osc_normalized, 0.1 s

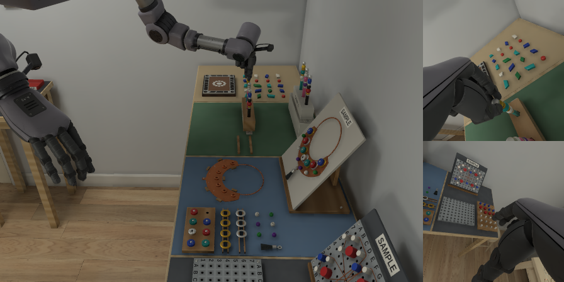R 430 -399 373, 0 0 -100, 100 0 0, 96, tips 15 -12 123, 26 105 124, 5 106 125, -16 106 122, -40 102 103. L 373 540 159, 0 -1 -100, 46 -89 0, 6, tips 15 -35 124, 21 -56 126, 5 -56 125, -11 -40 62, -27 -38 56. Base. Camera 942 -742 777, -42 72 -55, 87 49 -1

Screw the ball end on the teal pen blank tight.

[0.000, 0.000, 0.000, 0.000, 0.000, 0.000, -1.00, 0.000, 0.000, 0.000, 0.000, 0.000, 0.000, 0.000, 0.000, 0.000, 0.000, 0.000, 0.000, 0.000, 0.000, 0.000, -0.001, -0.004, 0.000, -0.002, -0.001, -0.322, 1.00, 0.000, -0.006, -0.006, 0.000, 0.007, 0.001, 0.000, 0.000, 0.000, 0.000, 0.000, -0.010, 0.000, 0.000, 0.000, 0.000, 0.000, 0.000]
